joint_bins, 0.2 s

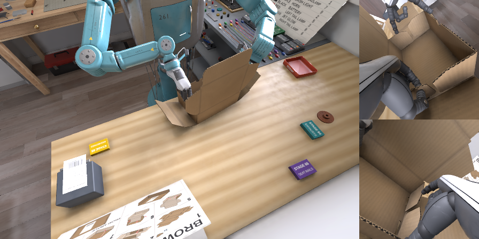R joints 67 34 -81 122 15 -88 81, 494 -93 809, 14 0 -99, 99 3 14, 87, tips 12 -26 116, 15 108 122, 6 43 74. L joints 62 36 -59 91 77 -69 -29, 513 129 775, -9 8 -99, -30 95 10, 0, tips 18 -36 106, 20 -50 106, 7 -45 60. Torso joints 226. Base. Camera 927 -276 1369, -51 18 -84, 39 92 -4

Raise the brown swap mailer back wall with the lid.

128 128 128 127 124 131 127 228 128 128 128 128 128 128 128 128 128 128 128 128 128 128 128 128 0 128 128 128 128 128 128 128 128 128 128 128 128 128
